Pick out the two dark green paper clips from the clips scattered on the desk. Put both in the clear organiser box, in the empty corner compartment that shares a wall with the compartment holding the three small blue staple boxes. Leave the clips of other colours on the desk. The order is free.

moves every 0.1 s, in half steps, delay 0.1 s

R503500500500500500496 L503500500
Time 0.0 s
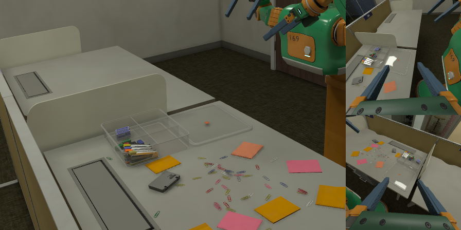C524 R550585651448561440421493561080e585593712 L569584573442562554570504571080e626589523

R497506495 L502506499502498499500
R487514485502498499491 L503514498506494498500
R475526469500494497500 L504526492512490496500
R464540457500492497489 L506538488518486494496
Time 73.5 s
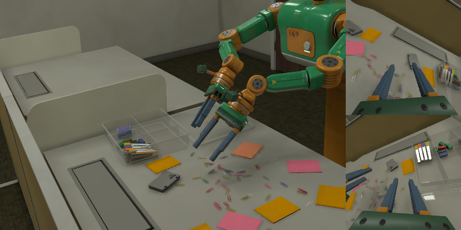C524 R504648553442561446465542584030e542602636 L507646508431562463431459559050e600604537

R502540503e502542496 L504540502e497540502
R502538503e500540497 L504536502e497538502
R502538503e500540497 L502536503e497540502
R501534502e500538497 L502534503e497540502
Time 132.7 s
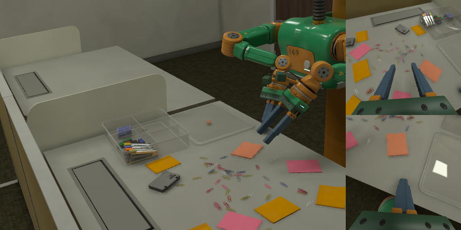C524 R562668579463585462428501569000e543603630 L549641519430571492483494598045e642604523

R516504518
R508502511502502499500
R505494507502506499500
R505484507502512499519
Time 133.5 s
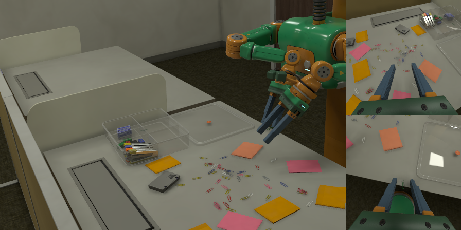C524 R568665585458587473446501584037e548603623 L549641519430571492483494598045e642604523

R515498514500518497500e514490482
hold
hold
hold
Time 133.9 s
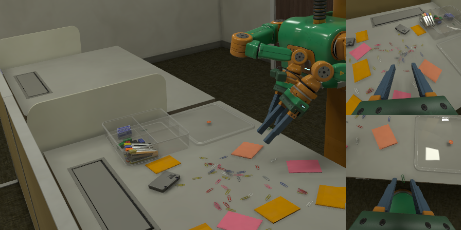C524 R570665586457587476453501588037e550602621 L549641519430571492483494598045e642604523

hold
R501500502500500500491
R501504502501496502500
R500508503501492502484
R500508503500490500500
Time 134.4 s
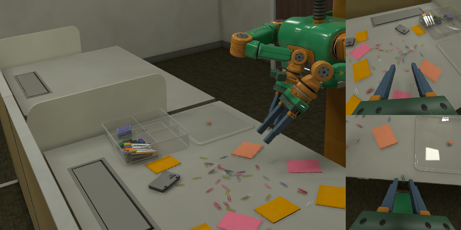C524 R570665586457587476452500588028e550602621 L549641519430571492483494598045e642604523

R500508503500490500500
R500508503
R501510502500498500500
R501510502
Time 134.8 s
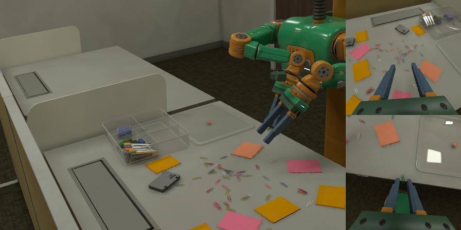C524 R569668586459587474446500584020e549603622 L549641519430571492483494598045e642604523

R502510503
R502510503
R500510503
R500500503
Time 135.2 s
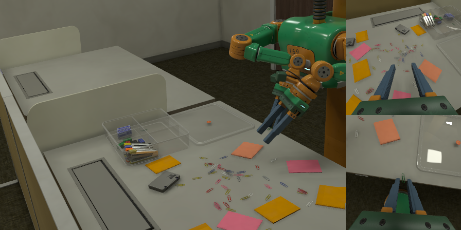C524 R570669586459587474446500584020e549604621 L549641519430571492483494598045e642604523

hold
hold
R501500502
hold
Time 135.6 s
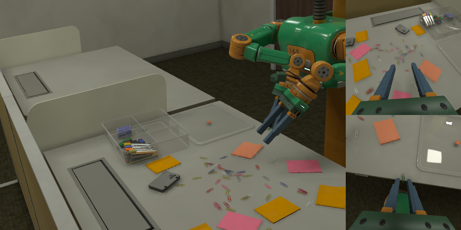C524 R570669586459587474446500584020e549604621 L549641519430571492483494598045e642604523

hold
R501500502500500500486
hold
hold
R500500503500500500497
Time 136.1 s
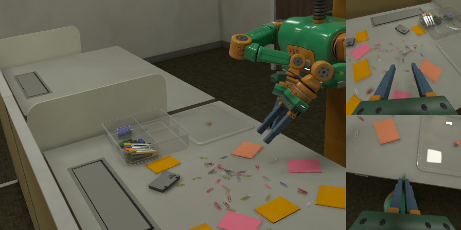C524 R570669586459587474446500584006e549604621 L549641519430571492483494598045e642604523

R500496503
R501484502
R498472501500500500504
R490466497
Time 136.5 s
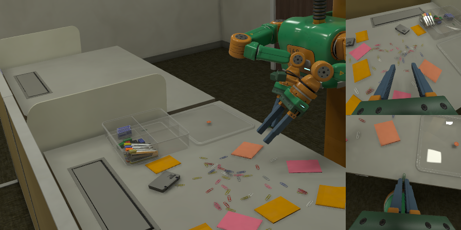C524 R569666586459587474446500584006e549602622 L549641519430571492483494598045e642604523

R481466491
R471470486
R470474485
R481486491
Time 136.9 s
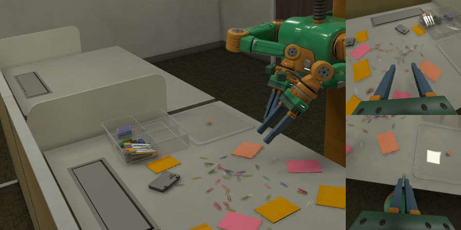C524 R564660583459588475446499584006e547599624 L549641519430571492483494598045e642604523

R494496499
hold
hold
hold
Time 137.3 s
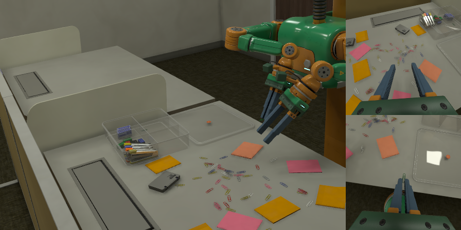C524 R563659583458587474446499584006e546598626 L549641519430571492483494598045e642604523

R485496506
R464490508498500501500
R442482512495502503500
R423476516495504506500
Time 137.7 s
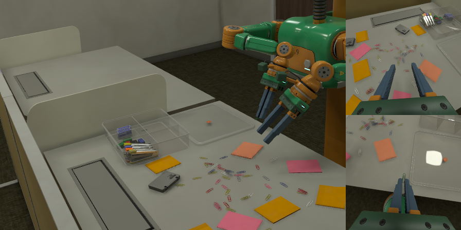C524 R555657584458587473447500585006e542596632 L549641519430571493483494598045e642604523

R408474519497504507500
R400472522496504508500
R399474528494504509500e484486578
R398480533496506508500
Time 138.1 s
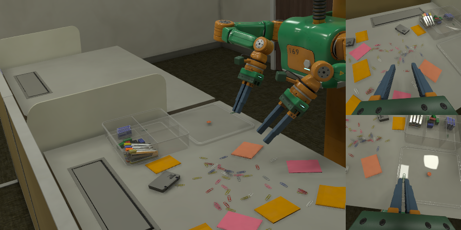C524 R536652588454584472449501586006e538594645 L549641519430571493483494598045e642604523

R397484539496506508500
R398488543495504511500
R400490546495506511500
R399490548496506508500
